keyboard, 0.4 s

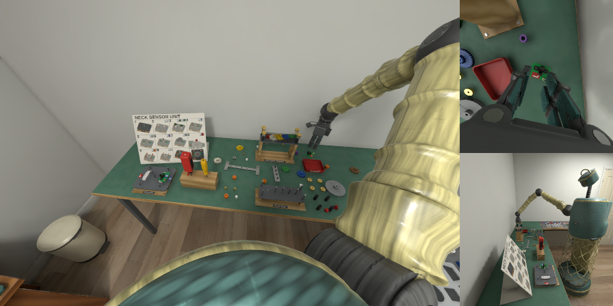R 524 632 730, 0 100 -1, 65 1 76, 30. Base. Head -24 44. Camera 725, 0 69 72, 100 0 0

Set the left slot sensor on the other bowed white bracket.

> d7 f38 w8 e2
